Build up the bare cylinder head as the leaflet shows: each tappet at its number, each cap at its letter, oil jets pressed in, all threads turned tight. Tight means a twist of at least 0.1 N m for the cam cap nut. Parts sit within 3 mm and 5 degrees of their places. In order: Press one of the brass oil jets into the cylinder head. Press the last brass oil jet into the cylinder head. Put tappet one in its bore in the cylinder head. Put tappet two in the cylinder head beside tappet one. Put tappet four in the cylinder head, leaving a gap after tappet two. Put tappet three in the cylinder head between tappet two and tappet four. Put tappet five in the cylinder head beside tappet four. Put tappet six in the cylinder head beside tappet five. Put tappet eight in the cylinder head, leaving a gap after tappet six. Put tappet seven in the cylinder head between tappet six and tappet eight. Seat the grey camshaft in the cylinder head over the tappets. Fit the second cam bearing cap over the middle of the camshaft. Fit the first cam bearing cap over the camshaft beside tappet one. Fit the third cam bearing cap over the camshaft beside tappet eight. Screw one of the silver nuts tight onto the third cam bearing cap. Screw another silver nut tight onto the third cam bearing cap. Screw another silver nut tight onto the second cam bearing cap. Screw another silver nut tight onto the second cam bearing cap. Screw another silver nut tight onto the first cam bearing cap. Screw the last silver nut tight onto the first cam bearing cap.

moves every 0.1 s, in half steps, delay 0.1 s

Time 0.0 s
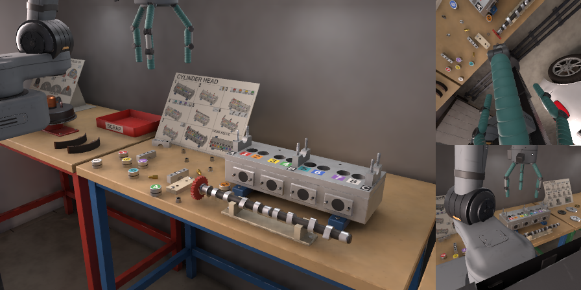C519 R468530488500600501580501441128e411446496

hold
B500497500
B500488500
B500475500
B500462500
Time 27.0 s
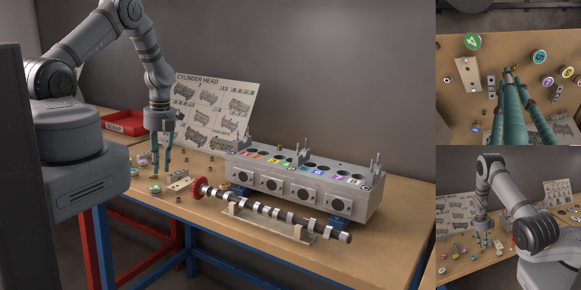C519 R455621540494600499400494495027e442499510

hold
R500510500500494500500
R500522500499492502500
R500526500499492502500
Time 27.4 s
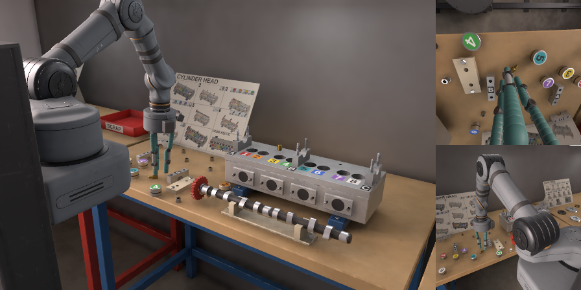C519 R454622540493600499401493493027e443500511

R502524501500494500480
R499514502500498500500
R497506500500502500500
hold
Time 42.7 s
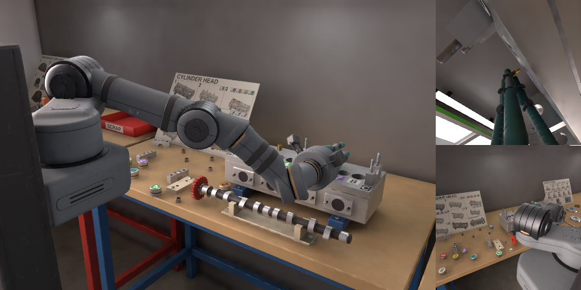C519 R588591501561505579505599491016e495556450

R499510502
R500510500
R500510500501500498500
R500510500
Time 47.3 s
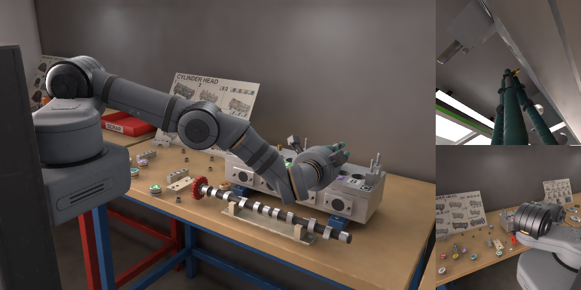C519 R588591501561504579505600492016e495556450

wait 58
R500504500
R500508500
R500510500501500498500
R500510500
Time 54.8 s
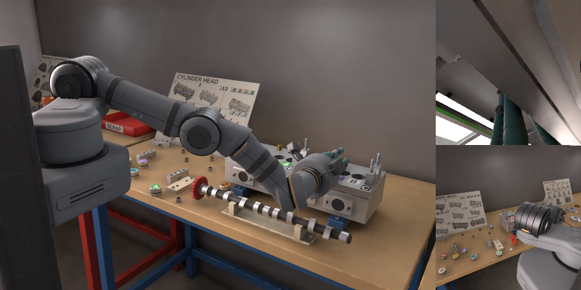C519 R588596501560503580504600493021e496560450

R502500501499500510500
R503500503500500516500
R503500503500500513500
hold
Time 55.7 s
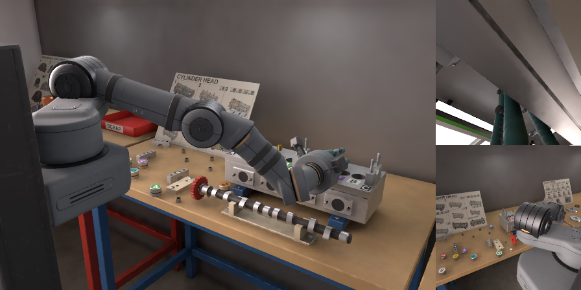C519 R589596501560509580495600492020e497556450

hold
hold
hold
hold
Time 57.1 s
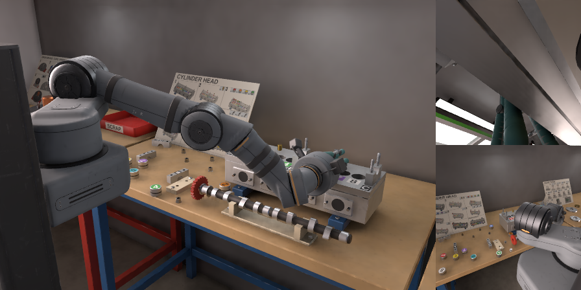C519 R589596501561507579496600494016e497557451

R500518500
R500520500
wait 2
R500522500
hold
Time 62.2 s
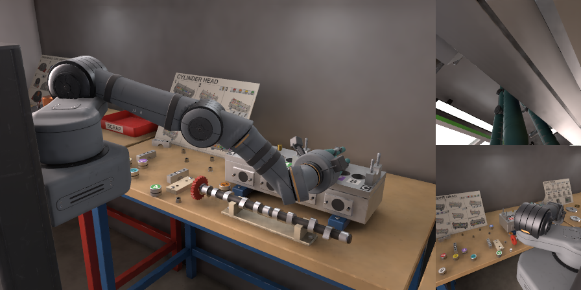C519 R589596501560509579495600492024e496555451

R487456510497498503500
R462430520491494508500
R437410530484490513523
R425408536480490514500
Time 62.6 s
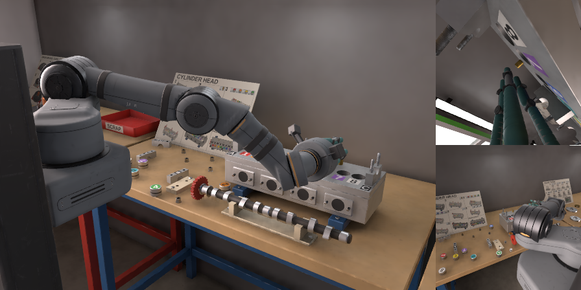C519 R585587503559513580493599489024e492545451

R418414543478488513500e444352516
R410424547477486515500e452348522
R402438550476486516500e453350531
R392454555476486516500
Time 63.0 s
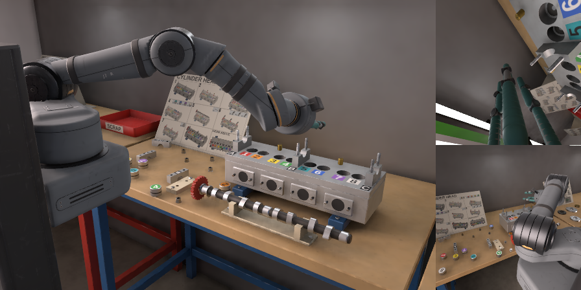C519 R568568512551531581485595473047e480514454

R386470560474486515500
R380486561476486513500
R380500561476486513500
R383512560476486513500
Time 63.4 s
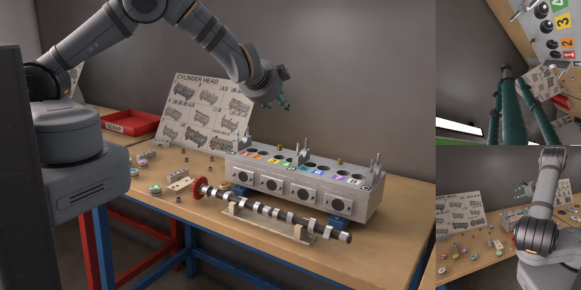C519 R543561523540550577478587455047e465491461

R384520559476486513500
R383528557475486510500
R385534557475486510500
R385540557475488510500
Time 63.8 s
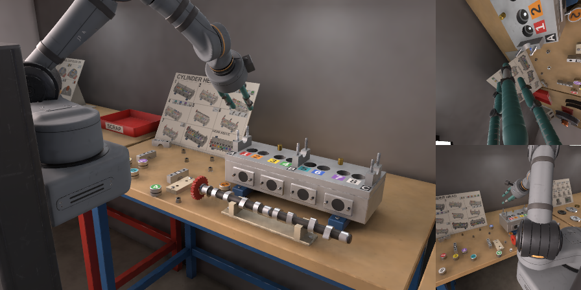C519 R518565536528566570477575438047e452482468

R391546554474488509500
R391548554475488508500
R392550552475488508500
R391554551475488508500
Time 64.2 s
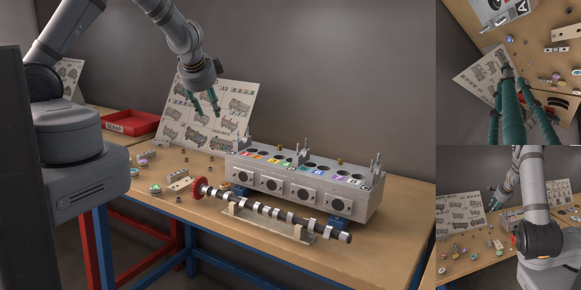C519 R494574547518579558479561423047e443478478

R393554551475488508500e478506563
R394552554475488508500
R392552552476490506500
R392552552476490506500
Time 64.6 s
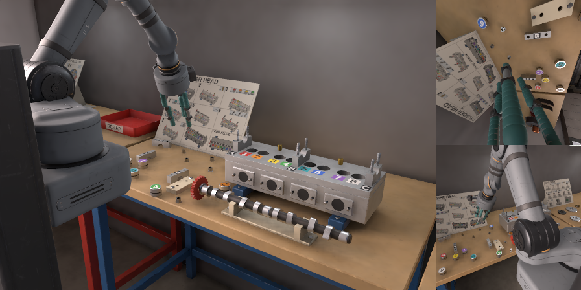C519 R470586558509590543484544412047e438479492

R392550552478488505500
R391552551476488503500
R391552551476490503500
R395552552476490503500
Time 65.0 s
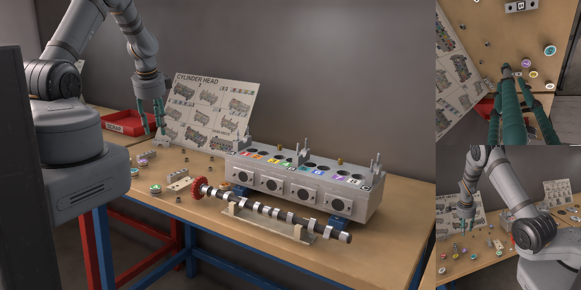C519 R446597569503597526491526404047e430487508

R396552551477490502500
R396552551477488502500
R410548544480490502500
R437544530489494501500
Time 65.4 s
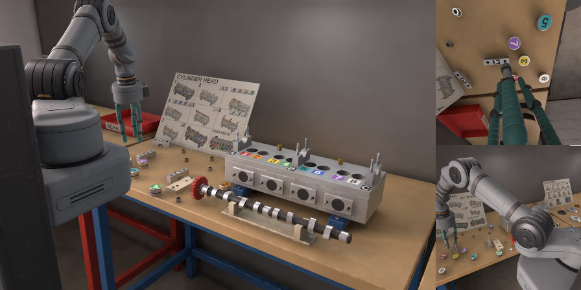C519 R424609580501600506498506400047e420505524

R466530518496496502500
R488512508
hold
hold
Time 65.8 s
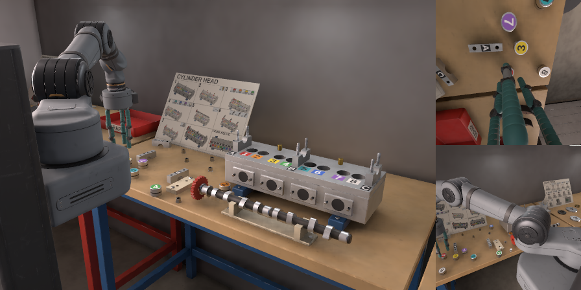C519 R414615584501600500501500400047e416518530

hold
R499514502
R500528500500498503500
R502532501500496503500
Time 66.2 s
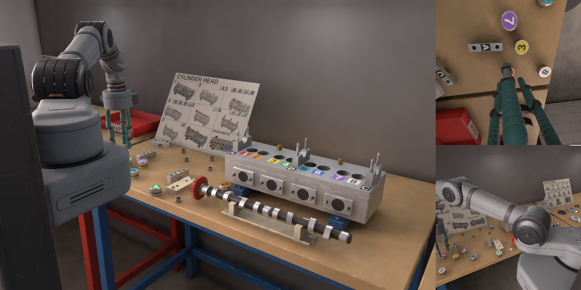C519 R414616584500600500501500400047e417518530

R502528501502496501476
R500518500500500500500
hold
R499500502500502500500
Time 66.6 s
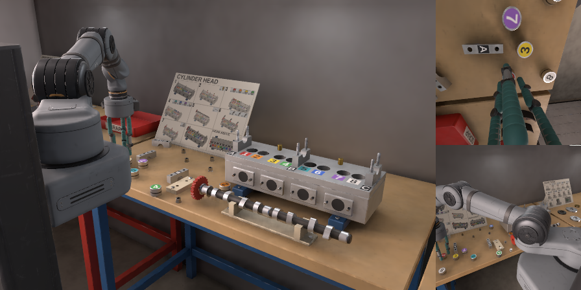C519 R414622584499600500503500400040e417522531

R500502500500504500500
hold
hold
R500490500
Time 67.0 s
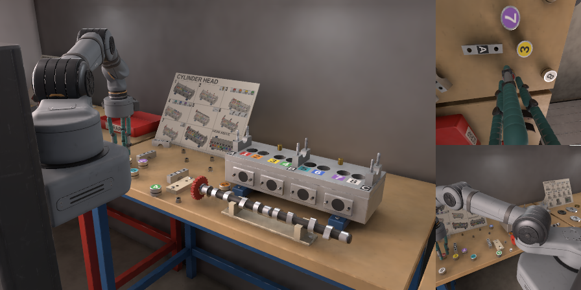C519 R414622584499600500501500400034e417522531

R505478497
R534460485
R567448468500502500500
R592442457
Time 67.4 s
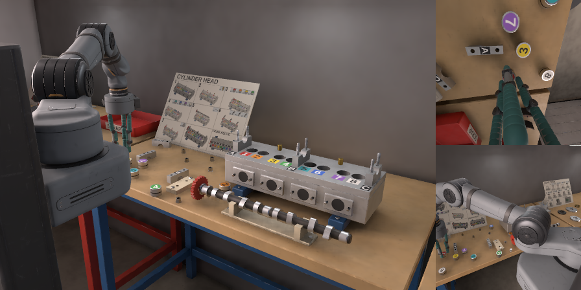C519 R417618583499600500501500400033e419517530

R601444452500502500500e551434465
R604446449498504499500
R605446448
R607446449496502499500
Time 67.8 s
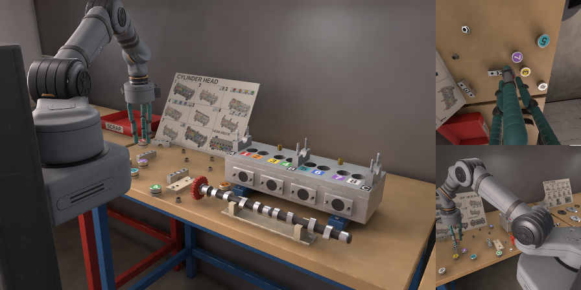C519 R438606573499600502499502400033e430501522

R609446449497504500500
R607446449
R605446448498504499500
R607446449
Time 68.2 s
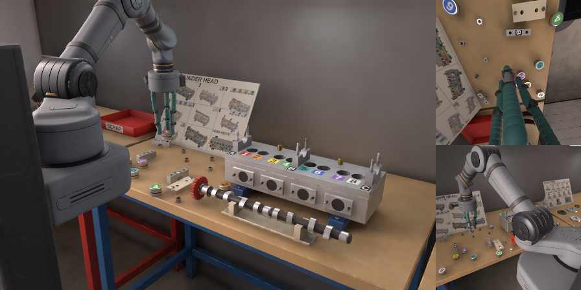C519 R461594563499600502497502400033e443491514

R607448449497504500500
R608448450
R607450449498502499500
R607450449498504499500
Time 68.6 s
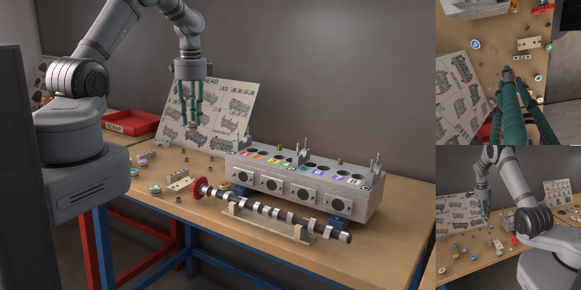C519 R484583552499600501495501400033e456485506

R607452449
R609456449500504500500
R611464447
R608486448500502500500
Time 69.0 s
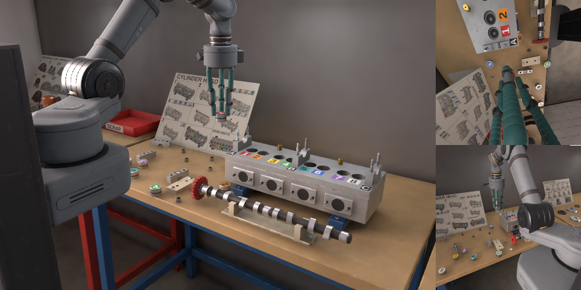C519 R508572541500600501492501400033e470483498

R603516451498504499500
R567564471
R532600488e526544512
R504596498
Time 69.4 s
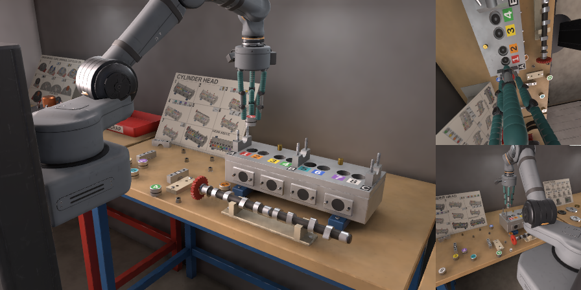C519 R528576531499600500490500401033e485487495

R496568502
R497534500501502498500
R500510500
R500500500500500500500
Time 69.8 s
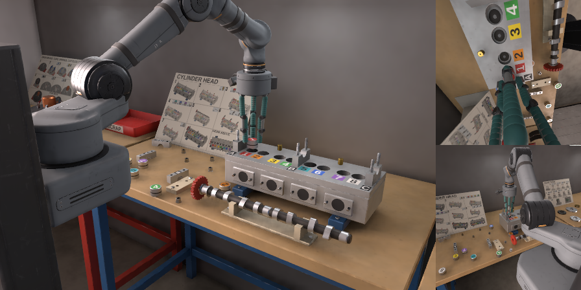C519 R529591531500600500489500401033e487494497

R497500500
hold
hold
R500502500
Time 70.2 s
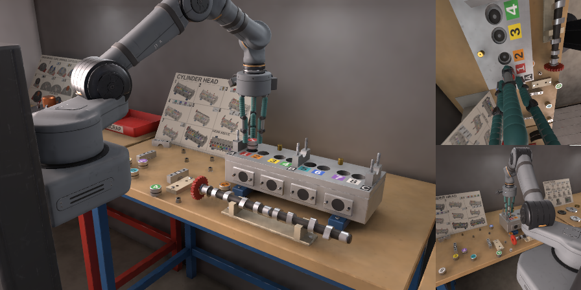C519 R529591531500600500489500401033e486494498

R499506502
R497510503
R499510502500498500500
R500510500
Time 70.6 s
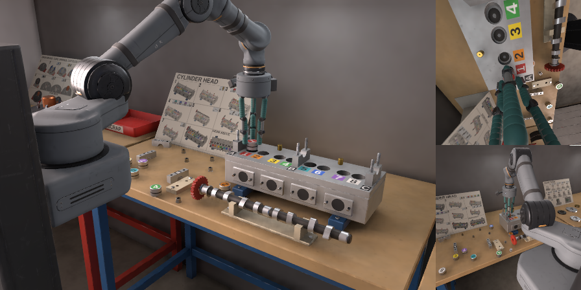C519 R529593531500600500489500401033e487494498

R500510500
R500510500
R499510502
R499510502
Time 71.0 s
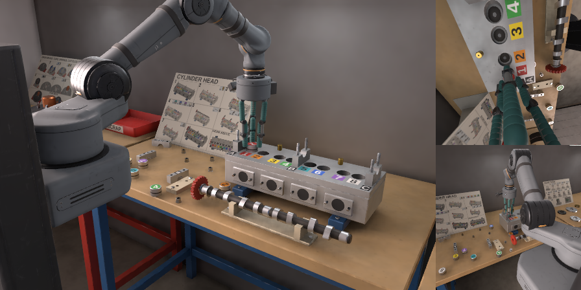C519 R529595531500600500490500400033e487495498

R499510502
R499510502
R499510502
R499508502
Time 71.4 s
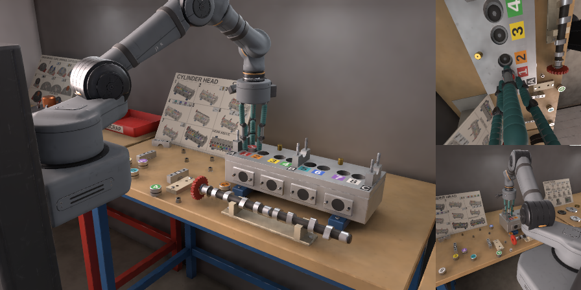C519 R529597531500600500490500401033e487497499

hold
hold
R500500500
hold
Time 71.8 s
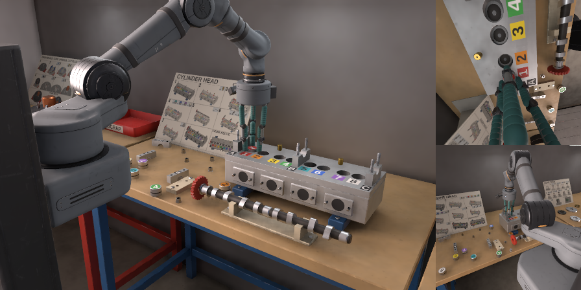C519 R529598531500600500490500401033e488497499

hold
hold
R499500502500500500510
R499500502500500500507
hold
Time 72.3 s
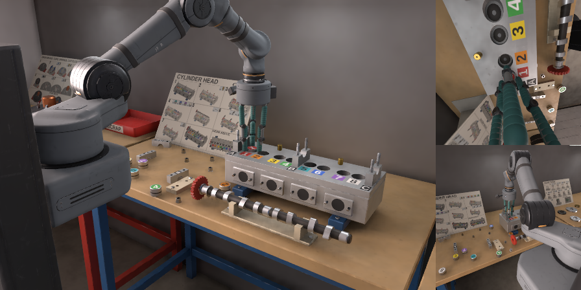C519 R529598531500600500490500401037e488497499

hold
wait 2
R500492500
R500474500
R494446498
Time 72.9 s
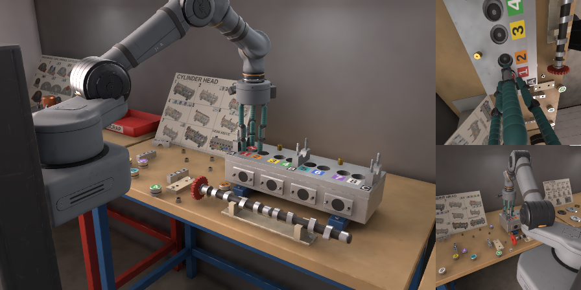C519 R529597532500600500490500401041e487497499

R484412491500496500500
R460400482500492500509
R425418470499488502500
R399460461499486502500
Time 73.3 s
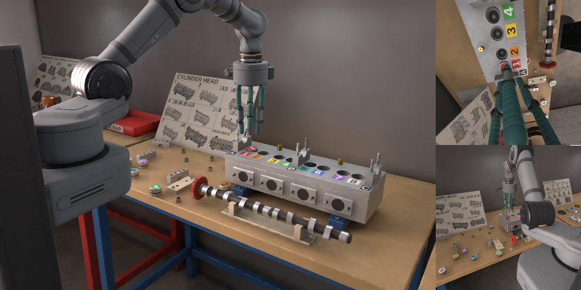C519 R525581530501600501493501400042e481486494

R390508459499484502500
R405554464499484502500
R439596476497486503500
R471620488496486502500
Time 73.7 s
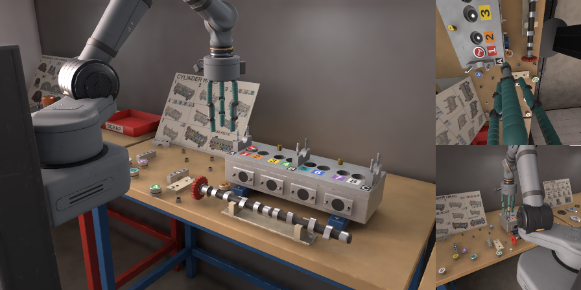C519 R504581521501600502504502400050e464476488

R491630495499486502500
R498618499500488500500
R498592499500492500500
R499560502
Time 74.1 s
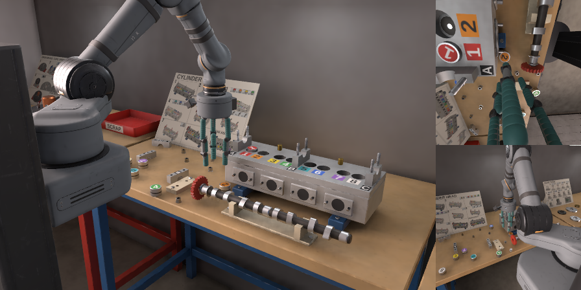C519 R500607519499600500514500401050e472487496

R499528502
R500506500
hold
hold
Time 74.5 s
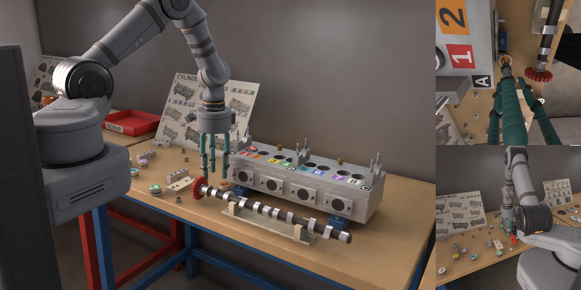C519 R500615520499600500515500401050e475492499

hold
R503514500
R503528500
R503530500
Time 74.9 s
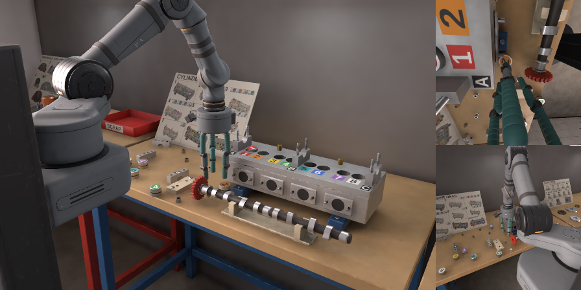C519 R500616519500600500515500401050e475493499

R502522501
R500512500501500498500
hold
R490504502e492502501
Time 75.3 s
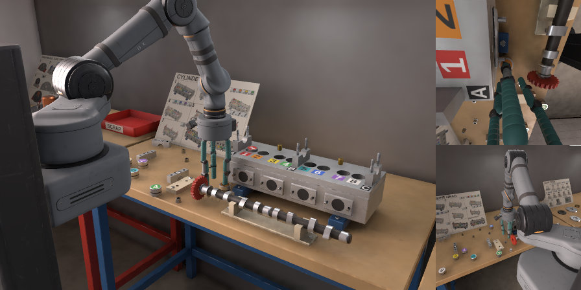C519 R500621519500600500515500401050e477496500

R483502504e483506501
R476502506e483502504
R476502506
R479502506
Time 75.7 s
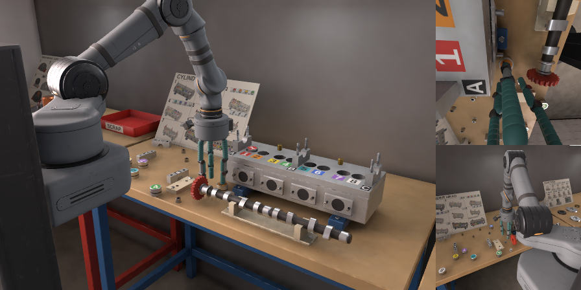C519 R498621520501600501515501401050e474496500

R479502506
hold
hold
hold
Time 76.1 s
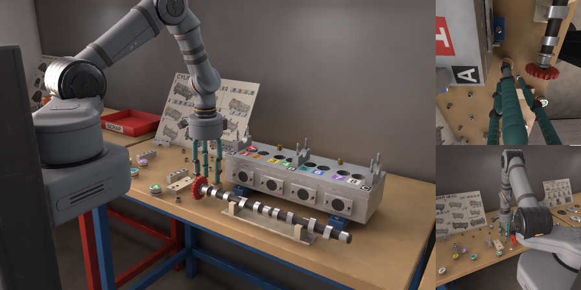C519 R494621521501600501515501401050e471496501

R497494500
R498484499499502502500
R504470498500518500500
R511460496502538501497
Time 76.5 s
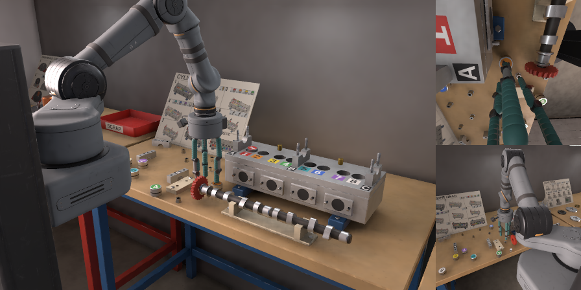C519 R494619521500600500515500401050e471495501

R520468488500550503500
R533484486500554503500
R530504486500544503500
R521516491499528502500
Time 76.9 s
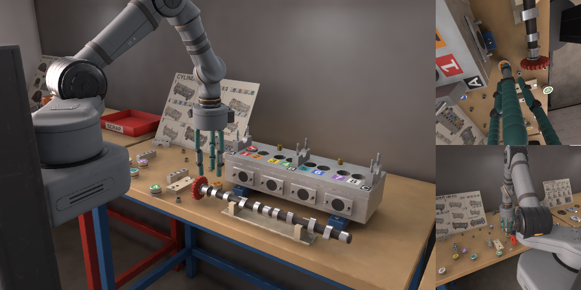C519 R498613519499600501481501402047e472491497

R510514495
hold
R500500500501500498500
hold
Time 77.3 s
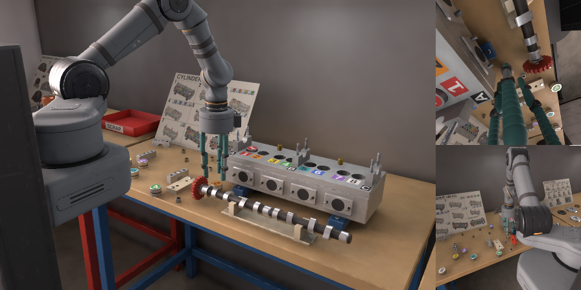C519 R501615518499600500469500405047e474493497

hold
R502514501
R503530503498498499500
R503534503
